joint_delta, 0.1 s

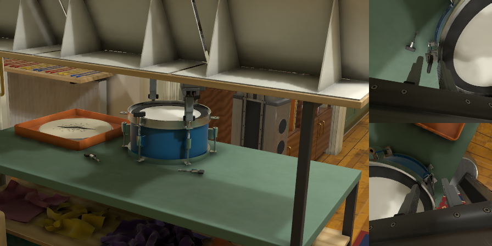R joints 103 15 -113 122 -67 0 64, 416 -113 979, 0 0 -100, -76 -65 0, 46. L joints 105 16 -121 94 -62 13 -59, 548 152 979, 0 0 -100, -72 -70 0, 30. Torso joints 799. Base. Camera 1733 1101 1386, -75 -61 -27, -64 77 3

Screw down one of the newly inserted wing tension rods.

R499499500501500498502500 L500503501504501498501500 B500500500
